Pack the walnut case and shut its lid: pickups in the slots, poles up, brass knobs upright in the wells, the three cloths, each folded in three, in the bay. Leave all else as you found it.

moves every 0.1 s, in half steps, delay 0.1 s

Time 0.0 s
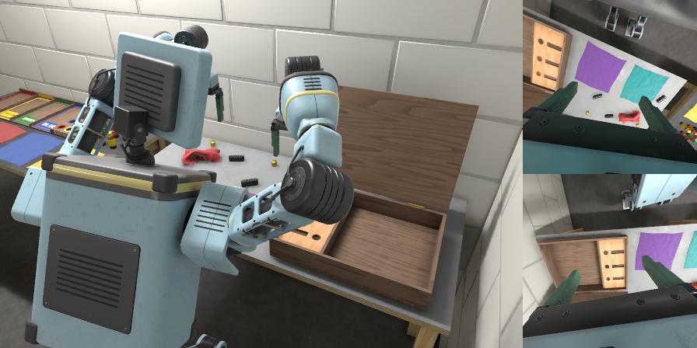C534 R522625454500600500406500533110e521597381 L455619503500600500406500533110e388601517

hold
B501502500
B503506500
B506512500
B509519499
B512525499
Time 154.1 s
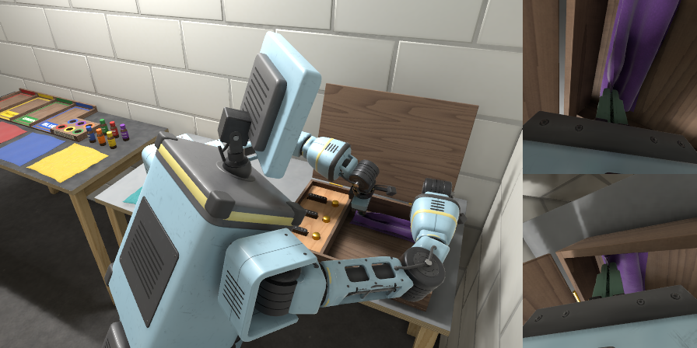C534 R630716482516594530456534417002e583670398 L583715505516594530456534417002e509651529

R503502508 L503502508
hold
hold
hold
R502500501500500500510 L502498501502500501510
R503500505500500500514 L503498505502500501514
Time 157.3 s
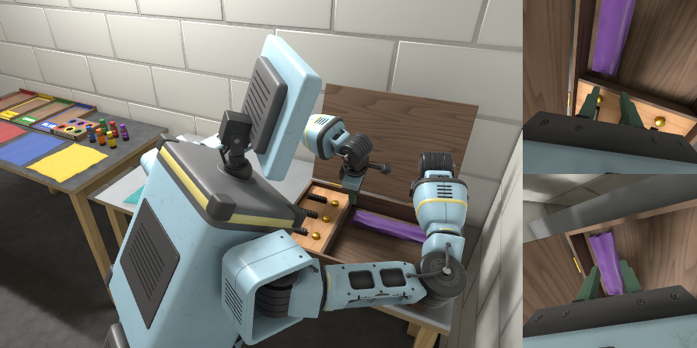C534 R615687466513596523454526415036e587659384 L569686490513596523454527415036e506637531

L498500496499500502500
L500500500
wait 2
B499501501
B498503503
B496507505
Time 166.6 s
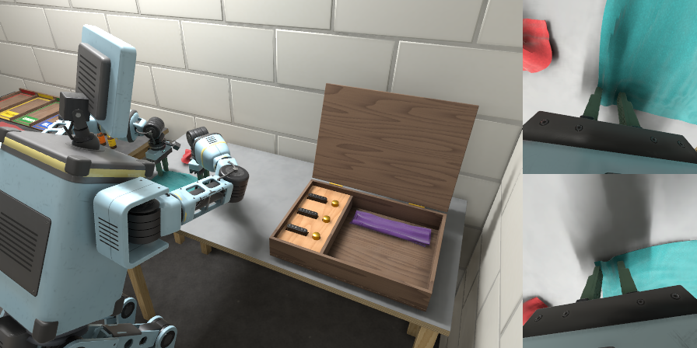C534 R438724565500600500458500409027e473673496 L390722586500600500458500409028e314660585

hold
R502508501
L500508500
R500508500500500500497 L500508500502500501496
R500506500500500500497
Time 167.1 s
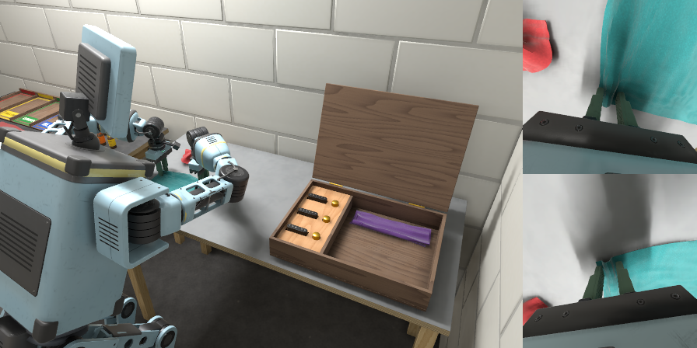C534 R438724565500600500458500409020e473673496 L391722586500600500458500409019e313660585

L499508502499500502500
R502508501
R502508501500500500495 L499506502500500500496
hold
L499508502
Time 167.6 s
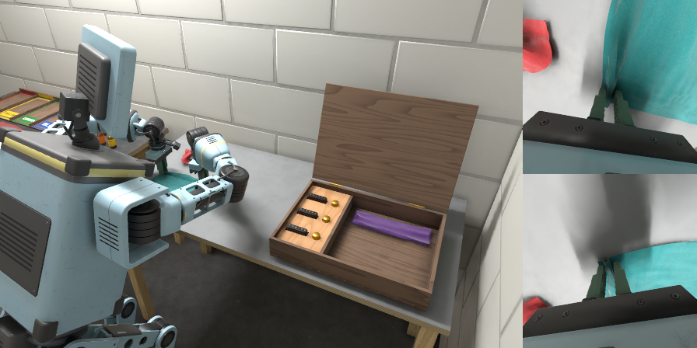C534 R438724565500600500458500409015e473673496 L391722586500600500458500409015e313660585

hold
R500508500500500500496 L499508502499500502496
hold
hold
L497508500500500500500
R500508500499500502497 L497508500500500500497
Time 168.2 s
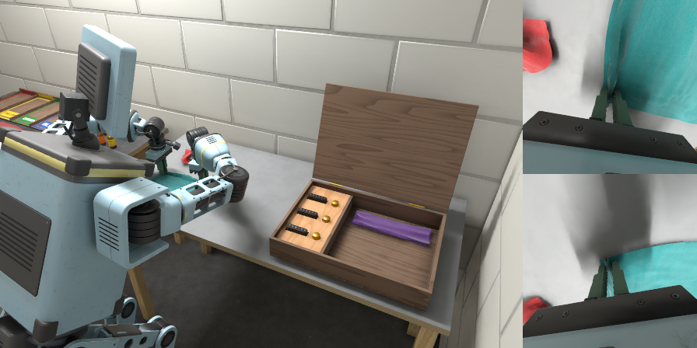C534 R438724565501600500458500409011e473673496 L391722586500600500458500409011e313660585

hold
hold
hold
R500508500500500500497 L499508502500500500497
hold
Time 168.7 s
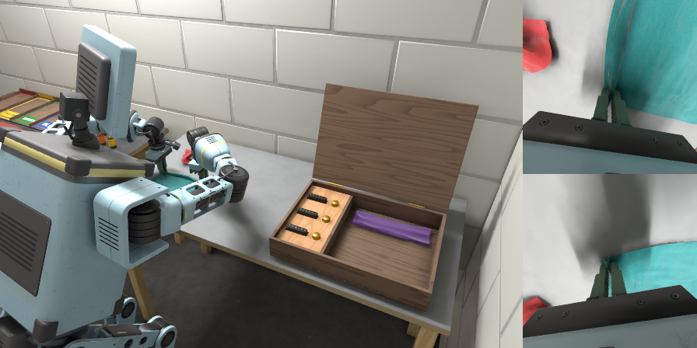C534 R438724565500600500458500409003e473673496 L390722586500600500458500409003e313660585

R500508500500500500504 L500506500499500502504
hold
R500508500500500500495 L500508500500500500495
hold
hold
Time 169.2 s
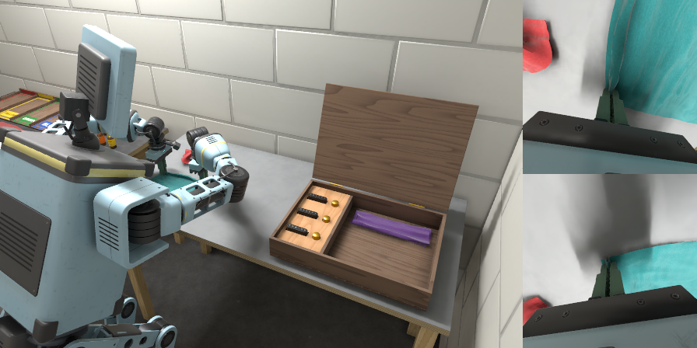C534 R438724565500600500458500409002e473673496 L391722586500600500458500409002e313660585

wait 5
R500500500 L498500499
R500494500 L498494499
R500484500 L498484499
R498476499 L498474499500498500500
R500470497 L500468497
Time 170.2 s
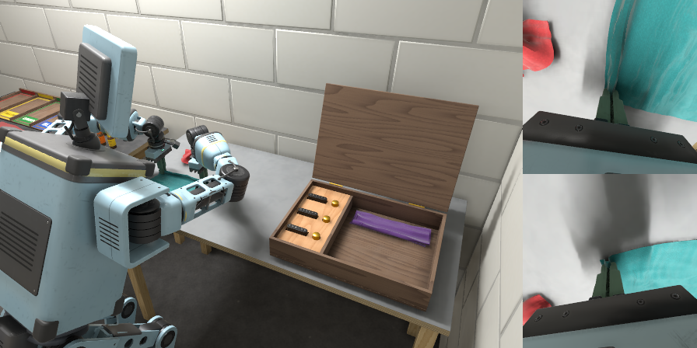C534 R438721565500600500458500409002e473672496 L390719586500600500458500409002e313658585

R503466497 L503464497
R505460497 L504458495503500500500
R505454497503498500500 L504454493
R505448494504498498500 L505448491504498498500
R507444492 L507444492
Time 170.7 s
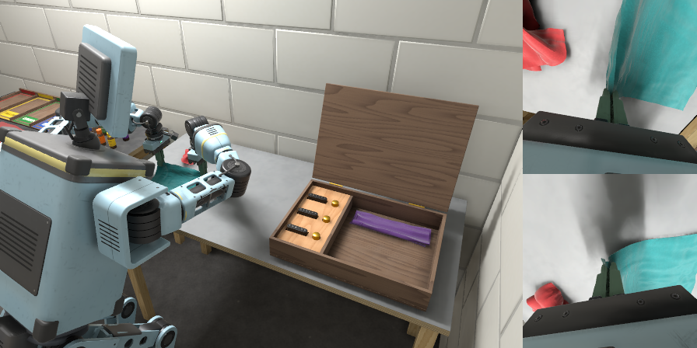C534 R439709564501600502459502409002e475667496 L391707585501600502459502409002e313653585

R508442494503500497500 L507440492504498498500
R507442492504498498500e515456492 L508440491504498498500
R507440492504498498500e516442490 L506440490504498498500
R508440494504498498500e512450492 L505438491504498498500
R507442492504498498500e509458492 L505440491504498498500
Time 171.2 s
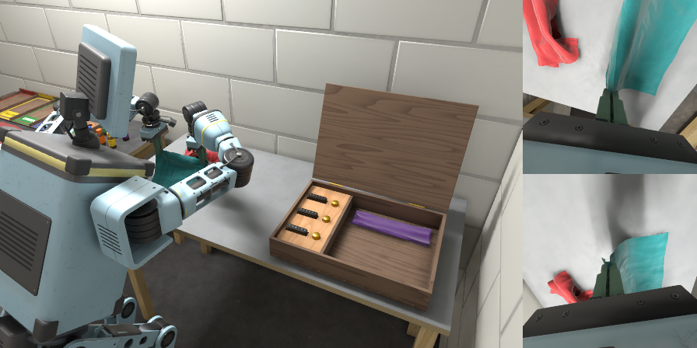C534 R441693562502600506460506409002e478655495 L393691582503600506461506408002e315645585

R507442492504498498500e511446488 L507440492504500498500
R508440494505498497500 L508438491505500497500
R508440494e506448487 L506440490507498498500
R507442492504498498500e503448487 L508440491e509460492
R509442492504498498500e503454487 L511440491504498498500e512464492
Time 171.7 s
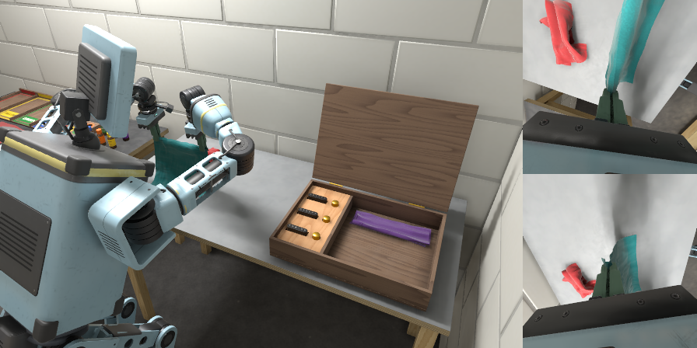C534 R443676560504599510461511408002e480641491 L395674580504599510462511408002e317636583

R517446493504498498500 L516444488504496498500e521468491
R524448494504496498500 L522450484504494498500e522456487
R531454492504494498500e511464475 L531456482504494498500e529448482
R538460493505494497500e515464471 L538458480507494498500e537456482
R543460493507492498500e516476472 L541460477507492498500
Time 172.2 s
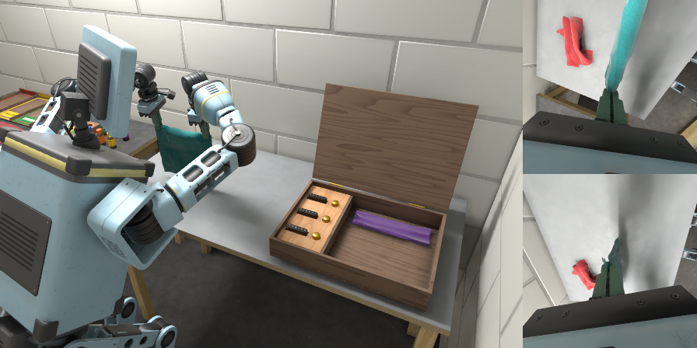C534 R450663558505599514465515407002e482632486 L401661575505599515466516407002e324625579

R546462493506490500500e517486475 L544462477504490498500
R549464492504492498500e515490476 L544464477504492498500
R549462492504492498500e514486475 L544462477504492498500
R546462493504492498500 L544464477504492498500
R548466491505492497500 L545466476505490497500
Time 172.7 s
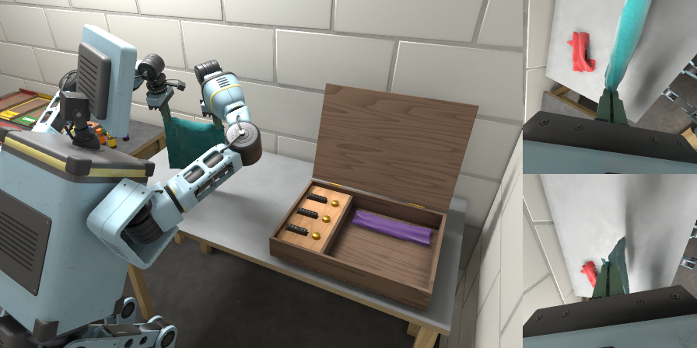C534 R463653556505598519473519406002e486628479 L413651569505598519474520405002e337618574

R549472492505490497500 L546472474505490497500
R552476492504490498500 L549480474504490498500
R553484491503490500500 L551488472503490500500
R557492489503490500500 L552494471503490500500
R559496487504490498500 L553498472504490498500
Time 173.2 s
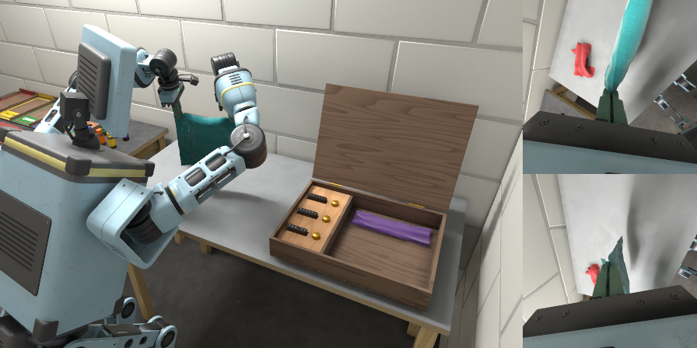C534 R477647553504597523482523404002e490628474 L426646561504597523483523404002e351613565

R556496488504490498500 L553498472504490498500
R552498489503490500500 L548498473503492500500
R548498491503492500500e511502478 L542498476503492500500
R542498491503492500500e509498484 L537498479503492500500
R536498492503494500500 L531498482503494500500
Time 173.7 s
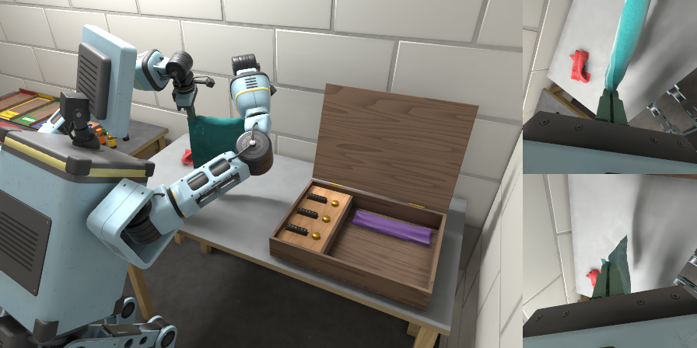C534 R491647550502597526490526404002e493629468 L439645554502597526491526404002e364613555

R529498494503494500500 L529498485501496498500
R525498495501494498500 L523498488501496498500
R521498497501496498500 L518500489501496498500
R515500498 L512500492
L508500497500498500500
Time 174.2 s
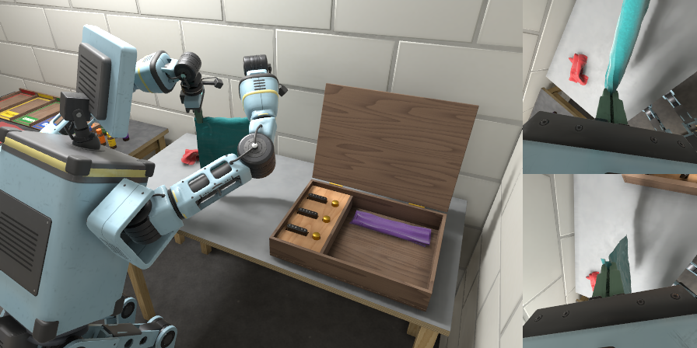C534 R497646548501596527494527404002e495630466 L444645551502596527495527404002e370613550

R503500500500498500500
L500500500
hold
hold
hold
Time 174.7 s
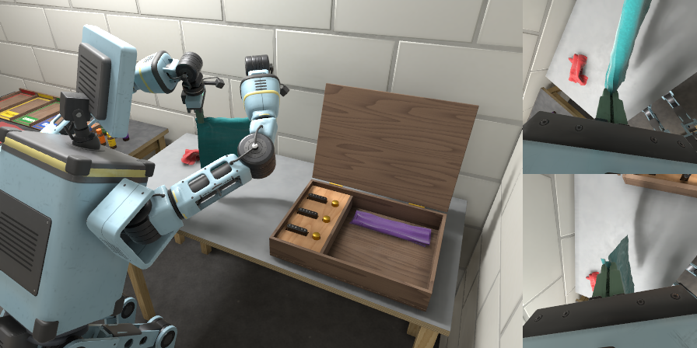C534 R498646548501596527495527404002e495630466 L445645551501596527495527404002e371613549

hold
hold
B501498498
B502494496
B504490493
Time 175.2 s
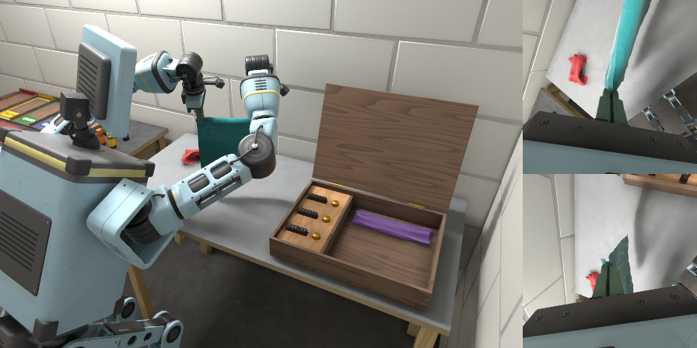C534 R499646547502596527494527404002e496630465 L446645550502596527495527404002e372613549

B505486491
B506483488
R500500500 B508480485
B509477483
B510474481
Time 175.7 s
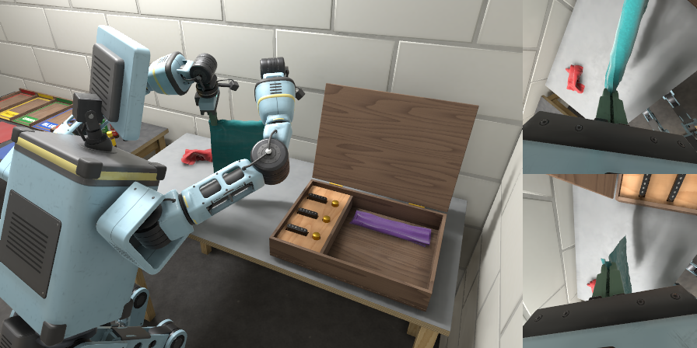C534 R513646538503596527490527404002e506630456 L461645543503596527490527404002e387613546

B511470479
B511468477
B512466476
B513465474
B513463473
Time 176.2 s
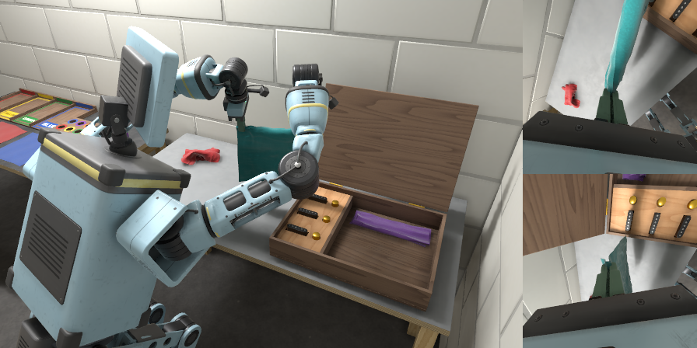C534 R539646519505596527481527406002e524630439 L487645529505596526482527405002e413613538

B513462473
B514462473
B514461472
B514461471
B514461472
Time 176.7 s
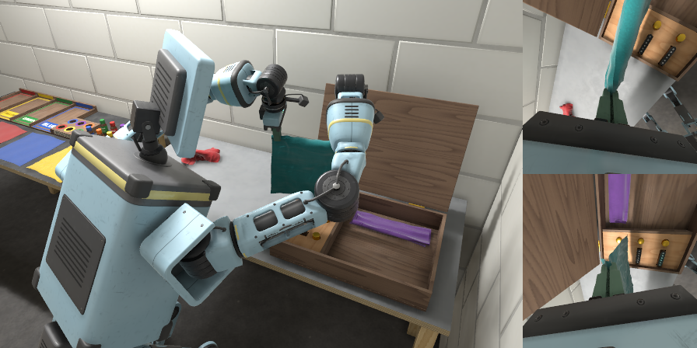C534 R566646495508596526472527408002e543630415 L516645510508596526472527408002e444613526

B514462473
B513463474
B513465474
B512467476
B511469477
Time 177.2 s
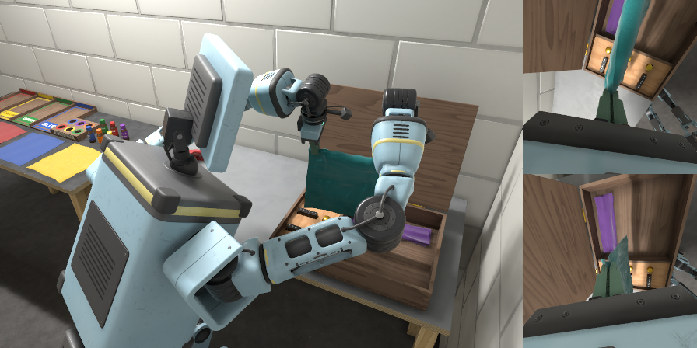C534 R590646468510596525463527411002e559630392 L541645489510596525463527411002e471613512

B510471479
B510474481
B509477484
B507481486
B506484489
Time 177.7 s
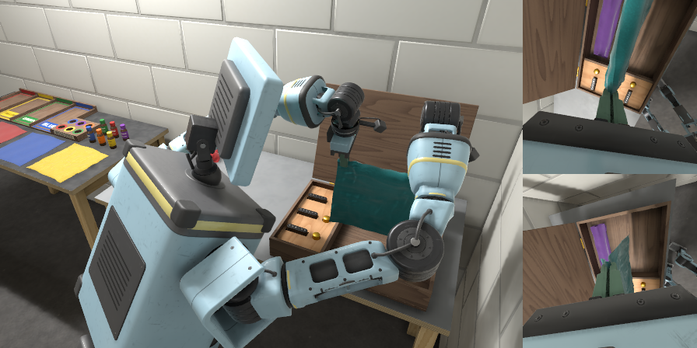C534 R605647449512596524457527414002e569630375 L558645473512596524457527414002e489613501

R497498500500502500500 B505488491
B503491493
B502495496
hold
hold
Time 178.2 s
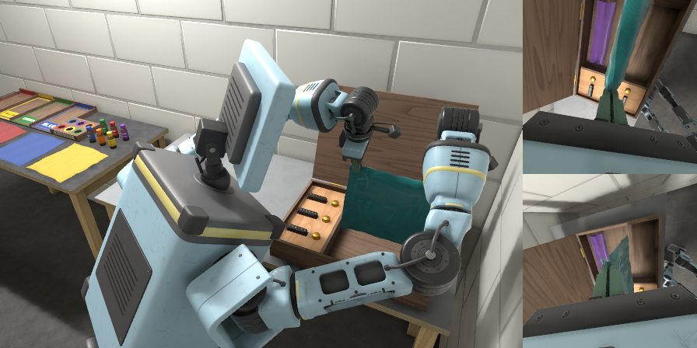C534 R609646443512596524454527415002e571630370 L562645467513596524455527415002e494613497

hold
hold
hold
hold
hold
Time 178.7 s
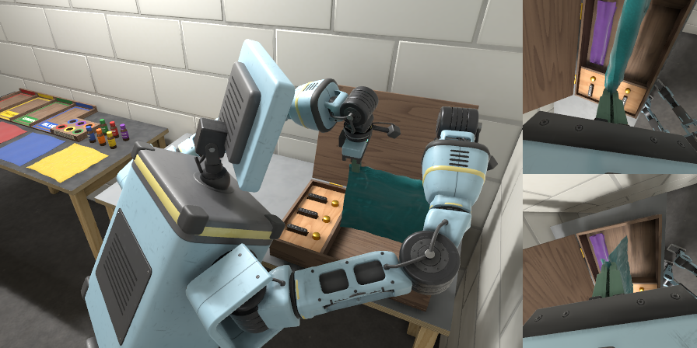C534 R609646443512596524454527415002e571630370 L562645468513596524455527415002e494613498

hold
hold
hold
hold
hold
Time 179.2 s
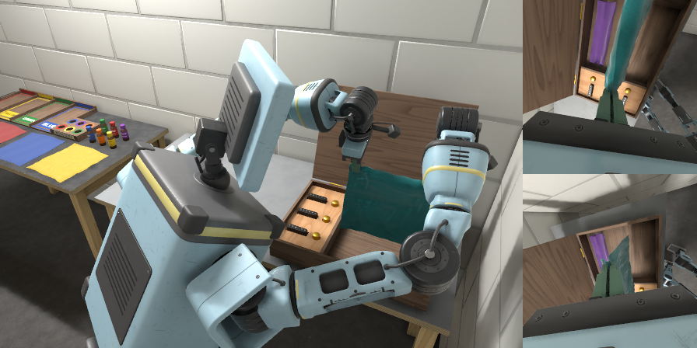C534 R609646443512596524454527415002e571630370 L562645468513596524455527415002e494613498

hold
hold
hold
hold
R500504500 L500504500
R498508499 L498508499
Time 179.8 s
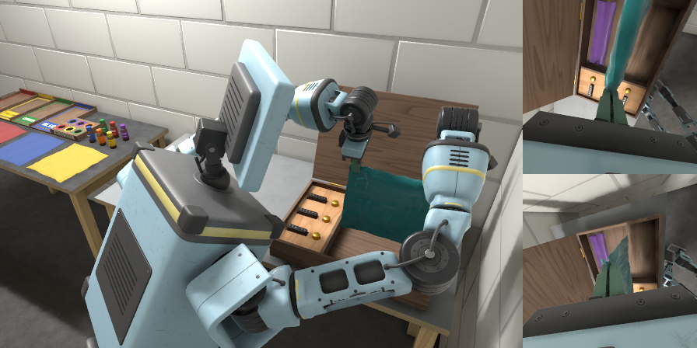C534 R609647443512596524454527415002e571630370 L562645468513596524455527415002e494613498

R500514497 L500514497
R498516496 L500516497
R500522494 L500520494
R500524494 L500524494
R497528495 L500530494
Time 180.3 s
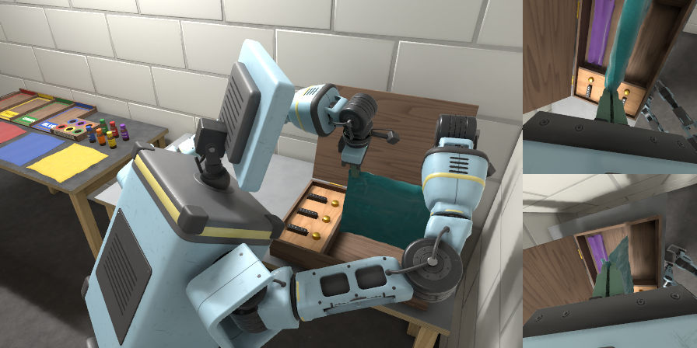C534 R608652442513596524454527415002e572634367 L562650467513596524455527415002e495615499

R497532495 L498532493
R498534493 L498534493
R498534493 L500534494500502500500
R500532497 L501532498
R502530501501500498500 L502530501
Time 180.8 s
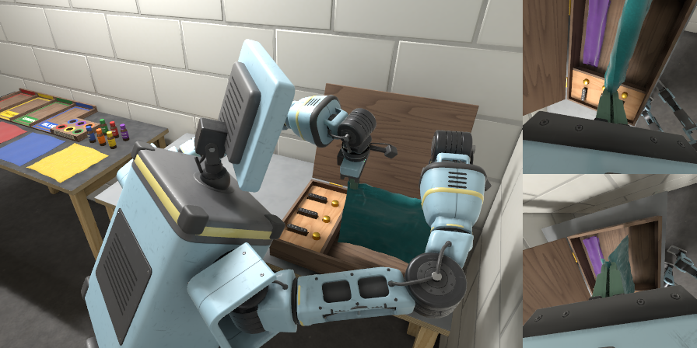C534 R608660441513596524454527415002e573639363 L562659465513596524455527415002e496619501

R505526507 L505526507
R508522512 L506524511
R510522519 L510522516503500500500
R512520523 L512520523
R513516525e500498518 L513518525
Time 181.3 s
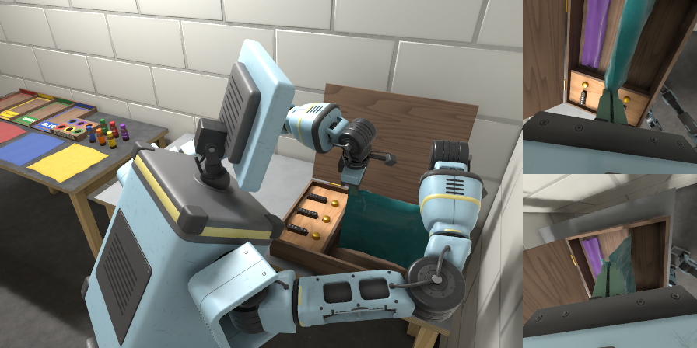C534 R610667445513596524455528415002e574642366 L564666469513596525455528415002e497622503

R515518526 L513516527
R513518527 L513518527
R512522526 L515522526
R512522523 L513524522
R513524522 L510524522
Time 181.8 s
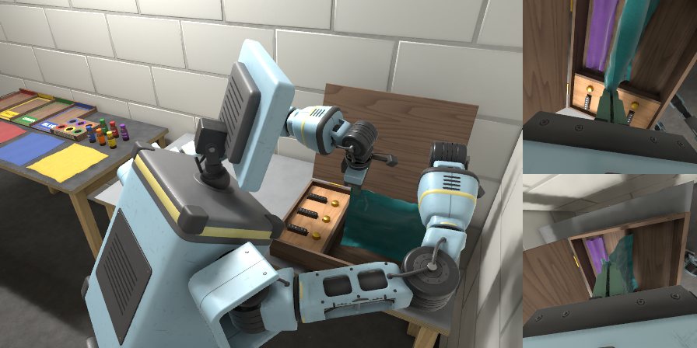C534 R614672451513596524455527415002e574643372 L567671476513596525455528415002e497626506

R513524522 L512524523
R513526522 L512524523
R512526523 L511526520
R510526522 L511526520
R511524520 L512524523
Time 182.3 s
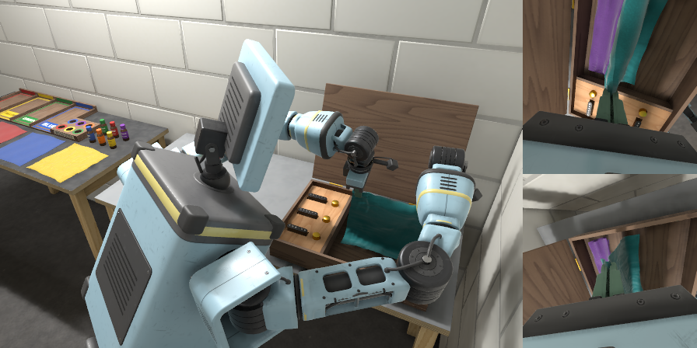C534 R617679457513596524455527415002e574645378 L571678482513596525455528415002e498630509

R511524520 L510524522
R510522519 L508524518
R508520518 L508520515
R507516514 L508516512
R505512512 L506514511
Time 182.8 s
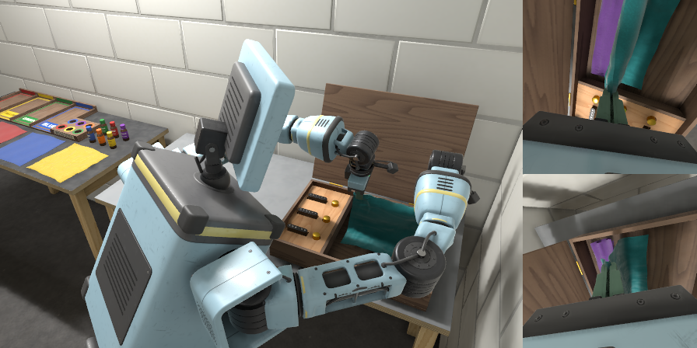C534 R619685462513596524455527415002e574648384 L573684486513596525455528415002e498633510

R506508508 L505510510
R503508505 L503506508
hold
L500502500
R500500500
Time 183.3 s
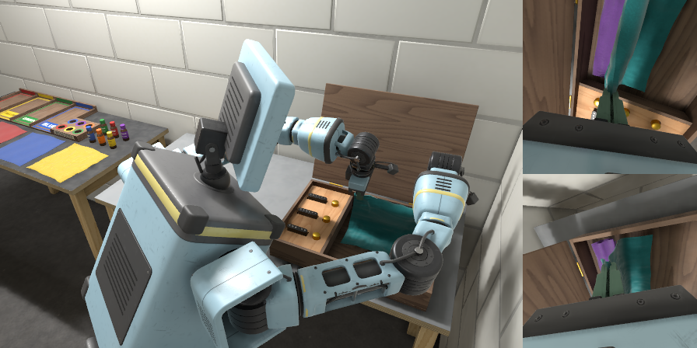C534 R620687463513596524455528415002e573649386 L574685488513596525455528415002e498634511

hold
hold
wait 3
R498502499 L500502497
R497506495502502501500 L497506495
R495512488 L494512489
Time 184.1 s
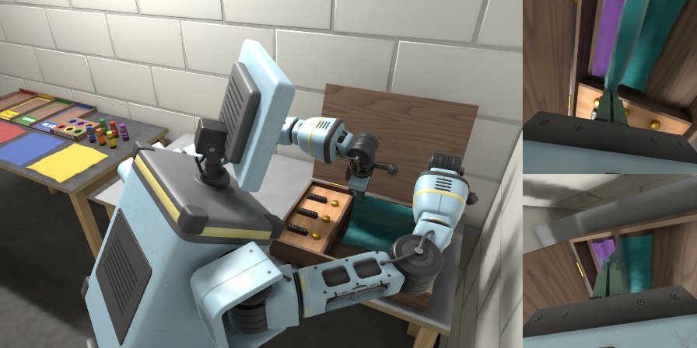C534 R620687463513596524455528415002e574649385 L574686487513596525455528415002e498634511

R492518485 L492518485
R490520484 L490522484499502502500
R490522481 L490522481
R490524481e504504471 L489522480
R489524480e502506467 L487522478
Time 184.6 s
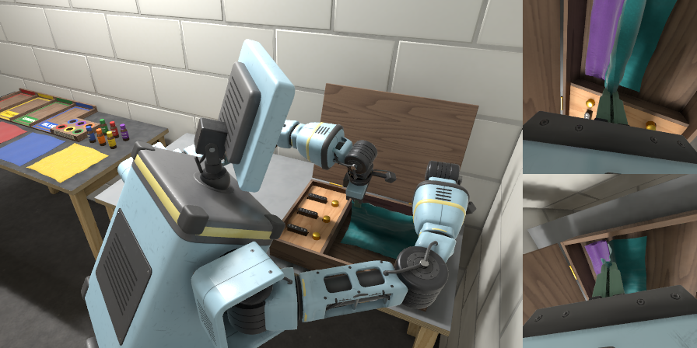C534 R618692459513596525454528416002e575652377 L571691483513596524454527415002e499637511

R487520478 L489522480
R488522477 L489522480
R490522478 L488522477
R489522480 L488522477
R487520478 L488520477
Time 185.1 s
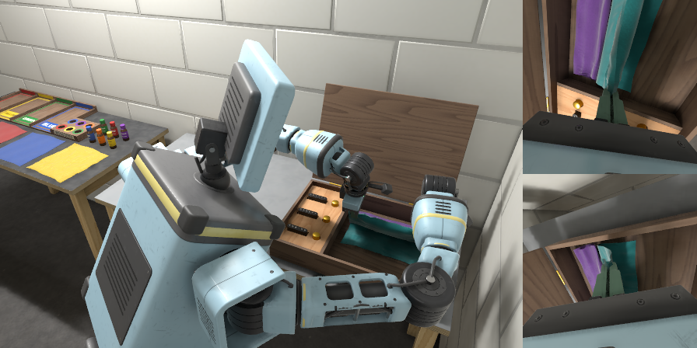C534 R614698453513596525454528416002e575655369 L568697477513596524454527415002e500639511

R487520478 L488520477
R488520477 L488520477
R488522477 L488520477
R489518480 L489518480
R492516482 L490516484
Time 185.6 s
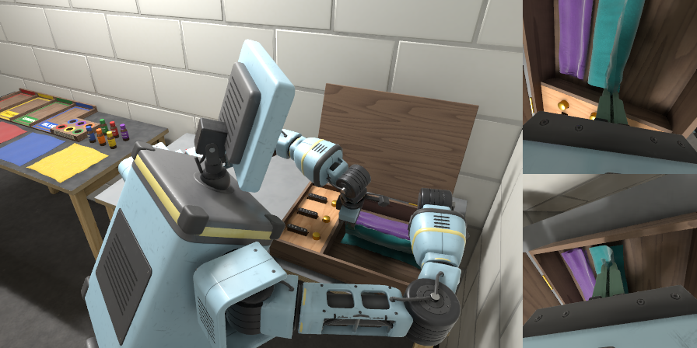C534 R611704447513596525454528416002e574658362 L565702471513596524454527415002e501641509

R492512488 L492512488
R495508490 L495508490
R498504496
hold
L500500500
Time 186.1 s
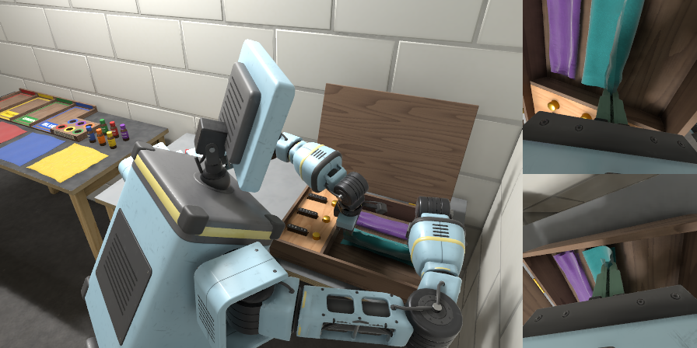C534 R610706444513596525454528416002e574659360 L563705468513596524454527415002e501642508

hold
hold
R500504500 L500504500
R502508501 L502510501
R502516501 L502516504
R502520504 L502520504
